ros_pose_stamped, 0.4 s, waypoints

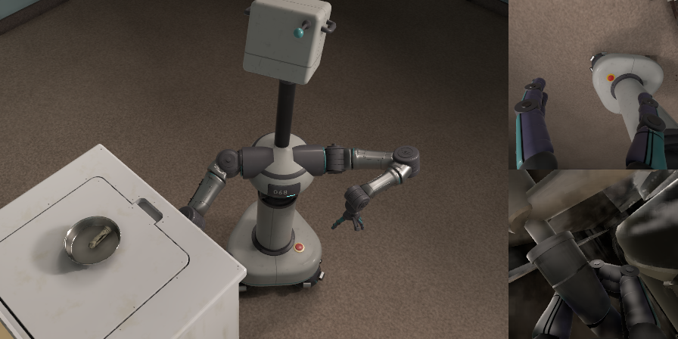R 524 -311 834, 76 -57 32, -37 -78 -51, 0, tips 0 17 69, 8 -10 72, -8 -9 72. L 220 215 679, 0 0 -100, 0 -100 0, 83, tips 0 50 96, 8 -49 97, -8 -49 97. Camera 1115 -200 2161, -61 6 -79, 7 100 2
right_pose: {position: {x: 0.5236, y: -0.3110, z: 0.8343}, orientation: {x: 0.481, y: -0.333, z: 0.810, w: 0.034}}
right_gripper: {position: 0.0000}
right_thumb: {thumb_x: 0.0000, thumb_y: 0.0167, thumb_z: 0.0692}
right_index: {index_x: 0.0076, index_y: -0.0095, index_z: 0.0719}
right_middle: {middle_x: -0.0076, middle_y: -0.0095, middle_z: 0.0715}
left_pose: {position: {x: 0.2199, y: 0.2151, z: 0.6789}, orientation: {x: -1.000, y: 0.000, z: 0.000, w: 0.000}}
left_gripper: {position: 0.0832}
left_thumb: {thumb_x: 0.0000, thumb_y: 0.0500, thumb_z: 0.0960}
left_index: {index_x: 0.0076, index_y: -0.0493, index_z: 0.0967}
left_middle: {middle_x: -0.0076, middle_y: -0.0493, middle_z: 0.0967}

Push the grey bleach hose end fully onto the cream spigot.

right_pose: {position: {x: 0.5238, y: -0.3109, z: 0.8395}, orientation: {x: 0.479, y: -0.334, z: 0.811, w: 0.032}}
right_thumb: {thumb_x: 0.0000, thumb_y: 0.0199, thumb_z: 0.0541}
right_index: {index_x: 0.0076, index_y: -0.0142, index_z: 0.0649}
right_middle: {middle_x: -0.0076, middle_y: -0.0143, middle_z: 0.0649}
left_pose: {position: {x: 0.2197, y: 0.2153, z: 0.6790}, orientation: {x: -1.000, y: 0.000, z: 0.000, w: 0.000}}
